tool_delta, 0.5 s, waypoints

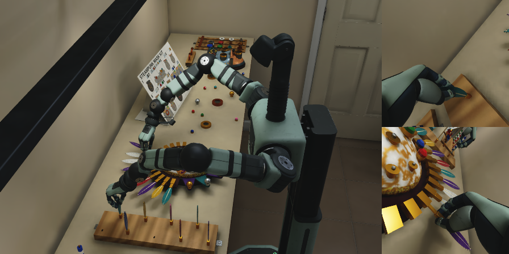R -211 1189 1454, -3 100 -2, -52 -4 -85, 4, tips 12 31 104, 20 48 105, 5 47 104, -9 36 46. L -287 1131 1077, -1 100 0, 98 1 -18, 0, tips 13 -32 104, 18 -43 106, 3 -44 106, -11 -39 102. Base. Camera 1249, -1 59 81, 100 1 0

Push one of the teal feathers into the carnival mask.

R495500500500500500496t502516494i498493497m499492496r500500500 L500500500500500500501t502487495i499507497m501504498r500499499 B500500500
